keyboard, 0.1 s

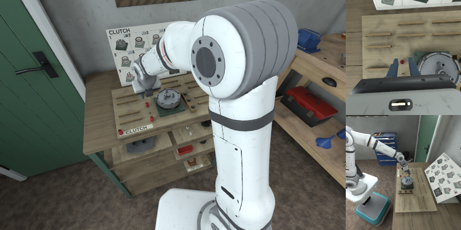R -126 480 544, -16 90 40, 92 0 38, 28. Camera 569, 0 76 66, 100 0 0

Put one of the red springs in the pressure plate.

> a1 f5
